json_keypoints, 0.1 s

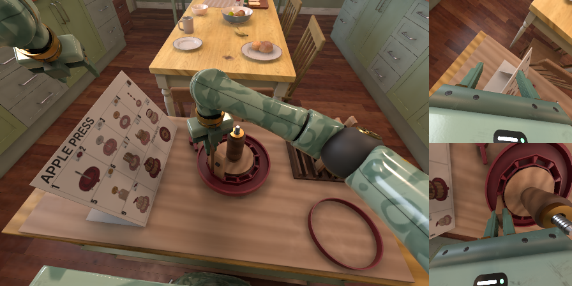R 478 58 166, 0 1 -100, 47 -88 -1, 11. L 557 424 334, 52 24 -82, 43 -90 1, 72. Base. Head 7 52. Camera 161 9 597, 62 7 -78, 12 -99 0
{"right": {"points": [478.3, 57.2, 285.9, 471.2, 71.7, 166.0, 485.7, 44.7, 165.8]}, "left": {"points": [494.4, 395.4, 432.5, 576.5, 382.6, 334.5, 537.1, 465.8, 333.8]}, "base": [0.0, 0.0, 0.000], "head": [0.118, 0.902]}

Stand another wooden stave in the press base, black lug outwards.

{"right": {"points": [477.9, 57.2, 285.4, 466.2, 80.1, 165.6, 489.7, 36.4, 165.2]}, "left": {"points": [494.4, 395.2, 432.6, 576.5, 382.4, 334.5, 537.0, 465.7, 333.9]}, "base": [0.1, 0.0, 0.000]}
